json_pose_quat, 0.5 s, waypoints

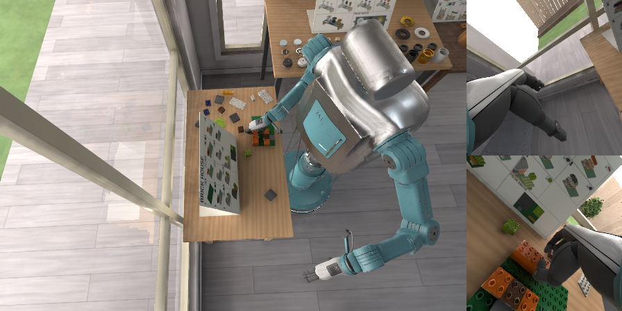R 275 -253 52, 2 0 -100, 91 -41 2, 10, tips 18 30 105, 18 65 106, 7 44 63. L 400 439 282, 0 0 -100, -100 0 0, 96, tips 15 12 123, 21 -106 124, 4 -106 125. Base. Camera 648 279 1332, -15 -34 -93, -89 45 -2
{"right": {"position": [0.275, -0.253, 0.052], "rotation": [0.006, 0.840, 0.542, 0.007], "gripper": 0.010, "thumb": [0.018, 0.030, 0.105], "index": [0.018, 0.065, 0.106], "middle": [0.007, 0.044, 0.063]}, "left": {"position": [0.400, 0.439, 0.282], "rotation": [0.000, 0.707, -0.707, 0.000], "gripper": 0.096, "thumb": [0.015, 0.012, 0.123], "index": [0.021, -0.106, 0.124], "middle": [0.004, -0.106, 0.125]}, "base": [0.000, 0.000, 0.000]}

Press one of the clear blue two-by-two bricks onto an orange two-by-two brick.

{"right": {"position": [0.353, -0.434, 0.072], "rotation": [0.005, 0.818, 0.575, 0.003], "gripper": 0.013, "thumb": [0.018, 0.027, 0.106], "index": [0.017, 0.067, 0.107], "middle": [0.007, 0.043, 0.074]}}
